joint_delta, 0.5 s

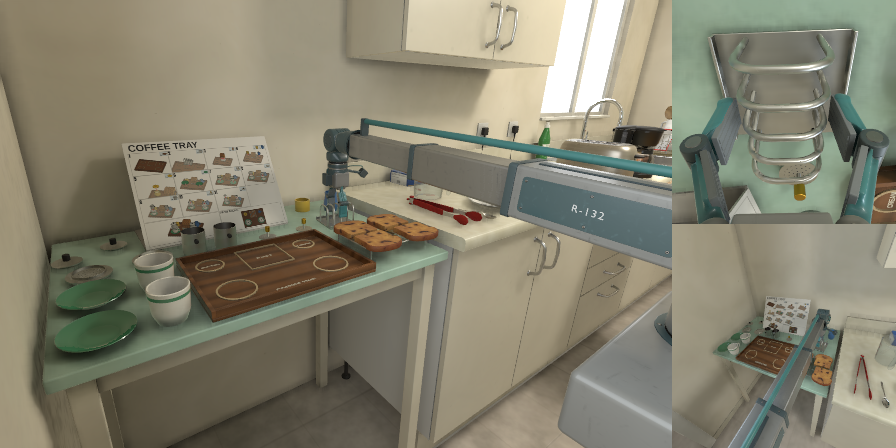R joints 2 92 230 230 0 -92 95, 970 -35 40, 0 0 -100, -99 13 0, 70. Torso joints 616. Base. Camera 20 641 398, 77 -55 -33, -57 -82 1

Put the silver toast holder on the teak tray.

R500505500500500495500478
